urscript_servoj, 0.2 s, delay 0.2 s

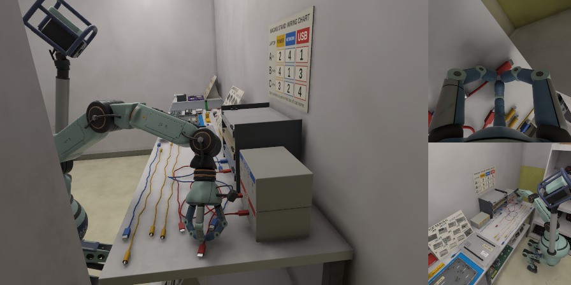R joints 30 42 53 -24 67 143, 538 -435 16, -12 -48 -87, -94 -21 25, 8, tips 0 -14 131, 9 5 130, -10 6 131. Torso joints 48. Base. Camera 536 -974 448, 8 95 -31, 99 -10 -6
servoj([0.5260, 0.7275, 0.9263, -0.4154, 1.1714, 2.4967])
rq_move(241)
set_thumb([0.000, -0.014, 0.131])
set_index([0.009, 0.005, 0.130])
set_middle([-0.010, 0.006, 0.131])
set_torso([0.048])
set_base([0.000, 0.000, 0.0000])

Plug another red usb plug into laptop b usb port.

servoj([0.5246, 0.7341, 0.9453, -0.4212, 1.1474, 2.5090])
rq_move(230)
set_thumb([0.000, -0.016, 0.132])
set_index([0.013, 0.007, 0.133])
set_middle([-0.014, 0.008, 0.133])
set_base([0.000, 0.000, 0.0001])
